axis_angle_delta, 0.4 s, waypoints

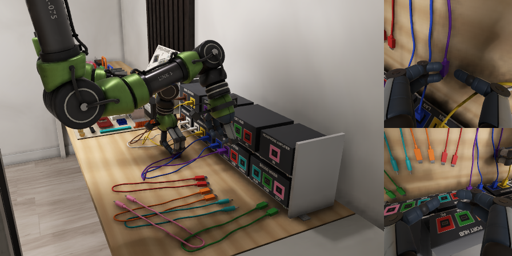R 503 -159 925, 19 25 -95, -5 97 25, 27, tips 0 -22 129, 12 22 131, -12 22 131. L 457 78 794, 9 -40 -91, -17 89 -41, 20, tips 0 19 130, 12 -18 130, -12 -18 131. Base. Camera 56 -936 1305, 39 85 -36, 91 -42 0

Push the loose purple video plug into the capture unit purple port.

right position: 0.1 0.0 0.0; rotation: -0.85 0.52 -0.06 0.8; gripper: 2.8; thumb: 0.0 0.0 0.0; index: 0.0 0.0 0.0; middle: 0.0 0.1 0.0
left position: 0.1 -0.6 -0.2; rotation: -0.93 -0.30 -0.20 3.5; gripper: 2.0; thumb: 0.0 0.0 0.0; index: 0.0 -0.1 0.2; middle: 0.0 -0.1 0.1
base: 0.1 0.0 0.0
